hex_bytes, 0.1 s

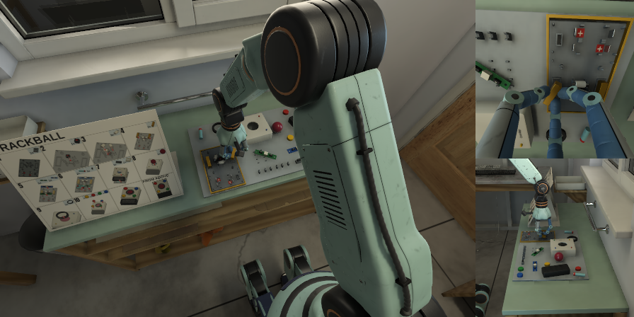R -20 646 442, 0 100 -1, -98 0 19, 13, tips 0 -17 147, 11 8 145, -11 8 145. Base. Head -17 57. Camera 698, 0 84 54, 100 0 0

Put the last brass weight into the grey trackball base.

7FE81B8018027FE663FFA800800800800800800800800800800800800800800
